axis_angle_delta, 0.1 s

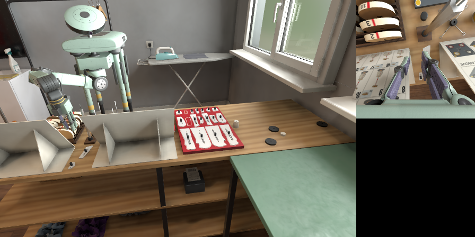R 733 -28 154, -16 3 -99, 13 99 1, 28. Base. Camera 1655 455 666, -87 7 -49, 10 99 -4

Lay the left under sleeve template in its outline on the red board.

position: 2.7 2.8 -1.6; rotation: 0.44 0.52 -0.73 0.7
base: 0.0 0.0 0.0
